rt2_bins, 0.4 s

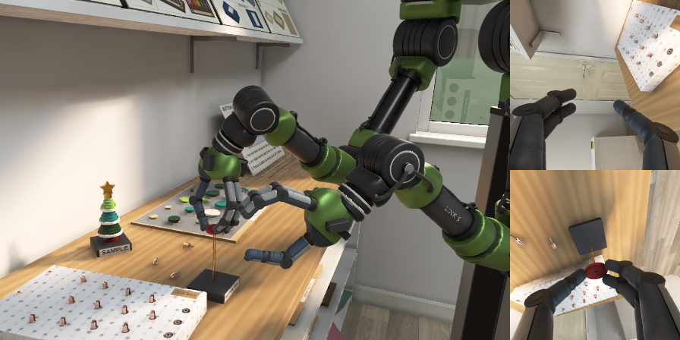R 581 135 942, 6 31 -95, -86 50 11, 24, tips 0 -21 145, 12 22 147, -12 17 146. L 507 338 1017, 96 26 -13, -13 -3 -99, 53, tips 0 35 145, 12 -35 146, -12 -35 146. Base. Camera 512 907 1265, -1 -96 -26, -100 0 4

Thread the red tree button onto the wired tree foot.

0 128 128 128 128 128 128 238 128 129 128 128 127 127 128 127 128 128 128 128 128 128 128 147 128 128 128 128 128 128 128 128 128 128 128 128
